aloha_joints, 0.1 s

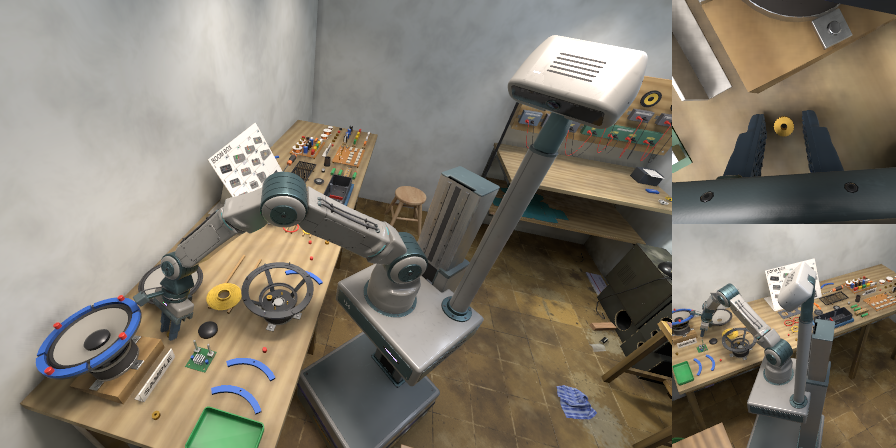R joints 25 52 -10 85 42 35 -80, 642 -278 22, 34 11 -93, 30 -96 0, 30. Torso joints 506. Base. Camera 630 359 848, -52 -60 -62, -80 59 10
[0.429, 0.914, -0.169, 1.486, 0.734, 0.617, -1.397, 0.27, 0.506, 0.000, 0.000, 0.000]

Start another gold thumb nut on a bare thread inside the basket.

[0.430, 0.928, -0.162, 1.480, 0.738, 0.605, -1.401, 0.27, 0.506, 0.000, 0.000, 0.000]
